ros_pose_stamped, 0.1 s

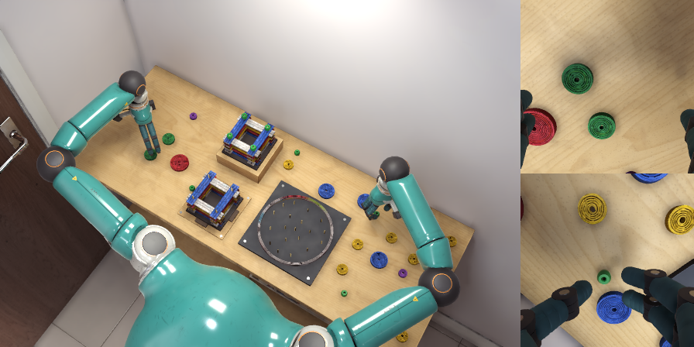R 572 -178 68, 1 0 -100, -81 59 -1, 26, tips 0 -22 145, 12 21 146, -12 21 146. L 426 541 78, -1 1 -100, 59 81 0, 126, tips 0 75 146, 12 -74 147, -12 -74 147. Base. Camera -199 -310 1612, 39 27 -88, 54 -84 -2
right_pose: {position: {x: 0.5721, y: -0.1781, z: 0.0675}, orientation: {x: -0.451, y: 0.892, z: -0.001, w: 0.004}}
right_gripper: {position: 0.0257}
right_thumb: {thumb_x: 0.0000, thumb_y: -0.0221, thumb_z: 0.1453}
right_index: {index_x: 0.0115, index_y: 0.0206, index_z: 0.1464}
right_middle: {middle_x: -0.0115, middle_y: 0.0207, middle_z: 0.1465}
left_pose: {position: {x: 0.4262, y: 0.5406, z: 0.0777}, orientation: {x: -0.312, y: -0.950, z: -0.003, w: 0.005}}
left_gripper: {position: 0.1261}
left_thumb: {thumb_x: 0.0000, thumb_y: 0.0755, thumb_z: 0.1456}
left_index: {index_x: 0.0115, index_y: -0.0738, index_z: 0.1467}
left_middle: {middle_x: -0.0115, middle_y: -0.0737, middle_z: 0.1471}
base: {forward: 0.0000, left: 0.0000, turn_left: 0.000}

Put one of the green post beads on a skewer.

right_pose: {position: {x: 0.5749, y: -0.1758, z: 0.0645}, orientation: {x: -0.451, y: 0.893, z: -0.001, w: 0.004}}
right_thumb: {thumb_x: 0.0000, thumb_y: -0.0215, thumb_z: 0.1453}
right_middle: {middle_x: -0.0115, middle_y: 0.0204, middle_z: 0.1465}
left_pose: {position: {x: 0.4265, y: 0.5405, z: 0.0777}, orientation: {x: -0.312, y: -0.950, z: -0.003, w: 0.005}}
left_index: {index_x: 0.0115, index_y: -0.0739, index_z: 0.1466}
left_middle: {middle_x: -0.0115, middle_y: -0.0737, middle_z: 0.1472}
base: {forward: 0.0000, left: 0.0001, turn_left: 0.000}
